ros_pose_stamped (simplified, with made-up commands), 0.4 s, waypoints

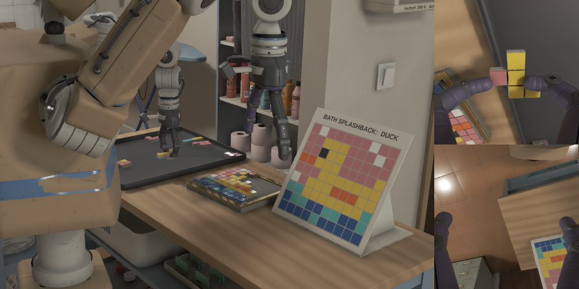R 336 -268 358, 0 0 -100, 0 100 0, 126, tips 0 -74 146, 0 74 147. L 369 481 71, 0 -1 -100, -10 99 -1, 32, tips 0 26 130, 0 -23 131. Base. Camera -92 -1208 688, 32 89 -32, 94 -34 1
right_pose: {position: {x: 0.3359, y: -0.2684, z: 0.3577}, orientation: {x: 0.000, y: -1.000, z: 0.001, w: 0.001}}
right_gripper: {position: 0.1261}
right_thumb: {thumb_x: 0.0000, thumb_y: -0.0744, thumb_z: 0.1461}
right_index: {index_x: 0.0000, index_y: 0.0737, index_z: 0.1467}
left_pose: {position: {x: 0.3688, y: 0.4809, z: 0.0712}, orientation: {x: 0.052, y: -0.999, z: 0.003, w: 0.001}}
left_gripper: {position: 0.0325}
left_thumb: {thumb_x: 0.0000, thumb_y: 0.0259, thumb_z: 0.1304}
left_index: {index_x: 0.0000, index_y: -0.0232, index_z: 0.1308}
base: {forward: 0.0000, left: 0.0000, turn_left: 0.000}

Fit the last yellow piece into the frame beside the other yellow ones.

right_pose: {position: {x: 0.3359, y: -0.2683, z: 0.3574}, orientation: {x: 0.000, y: -1.000, z: 0.000, w: 0.001}}
right_index: {index_x: 0.0000, index_y: 0.0736, index_z: 0.1468}
left_pose: {position: {x: 0.4192, y: 0.4821, z: 0.0777}, orientation: {x: 0.262, y: -0.965, z: 0.001, w: 0.001}}
left_gripper: {position: 0.0177}
left_thumb: {thumb_x: 0.0000, thumb_y: 0.0206, thumb_z: 0.1283}
left_index: {index_x: 0.0000, index_y: -0.0143, index_z: 0.1274}
base: {forward: 0.0000, left: 0.0001, turn_left: 0.000}
